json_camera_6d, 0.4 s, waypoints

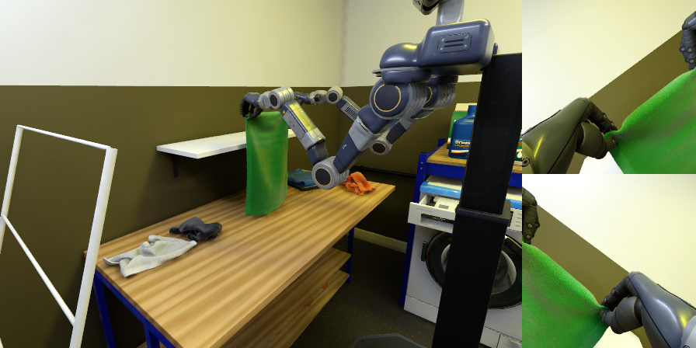R 113 -301 1313, -62 61 50, -66 -75 10, 0, tips 15 34 124, 21 50 125, 5 49 126, -12 47 122, -27 49 109. L -45 -246 1140, -38 53 76, 42 83 -37, 1, tips 15 -34 125, 22 -50 126, 5 -50 126, -13 -47 122, -28 -49 110. Base. Camera 1354, -3 -96 -28
{"right": {"position": [0.113, -0.301, 1.313], "rotation": [-0.434, 0.261, -0.862, -0.656, -0.747, 0.104], "gripper": 0.000, "thumb": [0.015, 0.034, 0.124], "index": [0.021, 0.050, 0.125], "middle": [0.005, 0.049, 0.126], "ring": [-0.012, 0.047, 0.122], "little": [-0.027, 0.049, 0.109]}, "left": {"position": [-0.045, -0.246, 1.140], "rotation": [0.825, -0.180, 0.536, 0.420, 0.829, -0.368], "gripper": 0.001, "thumb": [0.015, -0.034, 0.125], "index": [0.022, -0.050, 0.126], "middle": [0.005, -0.050, 0.126], "ring": [-0.013, -0.047, 0.122], "little": [-0.028, -0.049, 0.110]}, "base": [0.000, 0.000, 0.000]}

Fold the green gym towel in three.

{"right": {"position": [0.112, -0.300, 1.315], "rotation": [-0.434, 0.260, -0.863, -0.657, -0.746, 0.106], "gripper": 0.000, "thumb": [0.018, 0.063, 0.112], "index": [0.019, 0.031, 0.117], "middle": [0.005, 0.040, 0.121], "ring": [-0.012, 0.047, 0.122], "little": [-0.027, 0.049, 0.109]}, "left": {"position": [-0.046, -0.245, 1.142], "rotation": [0.825, -0.180, 0.536, 0.421, 0.828, -0.370], "gripper": 0.000, "thumb": [0.018, -0.064, 0.111], "index": [0.019, -0.033, 0.118], "middle": [0.005, -0.040, 0.121], "ring": [-0.013, -0.047, 0.122], "little": [-0.028, -0.049, 0.110]}, "base": [0.000, 0.000, 0.000]}
